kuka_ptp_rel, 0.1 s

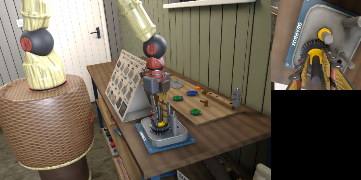R joints 22 15 41 95 0 29 33, 503 -189 87, 0 0 -100, 82 58 0, 26. Torso joints 252. Base. Camera 428 -911 494, -1 93 -36, 99 -3 -10

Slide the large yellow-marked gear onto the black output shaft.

GRIP(37.2)
